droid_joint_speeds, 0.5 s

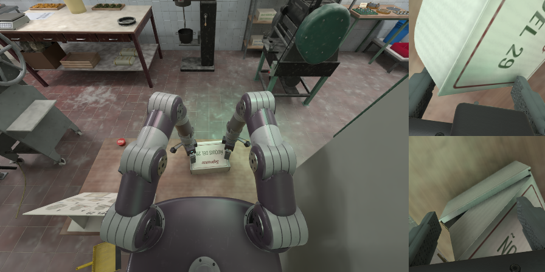R joints -6 58 7 96 0 19 -68, 475 -145 127, 0 0 -100, -96 28 0, 94. L joints -15 58 6 100 1 16 -53, 451 85 121, 0 -1 -100, -92 -40 0, 94. Torso joints 890. Base. Head 0 54. Camera 16 -1 916, 58 0 -81, 0 -100 0

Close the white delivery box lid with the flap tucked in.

[0.02, 0.09, -0.08, -0.20, 0.00, 0.19, -0.03, 0.00, 0.01, -0.07, -0.03, 0.01, 0.00, 0.08, -0.03, 0.00, 0.000, 0.000, 0.000, 0.000, 0.00, 0.00]
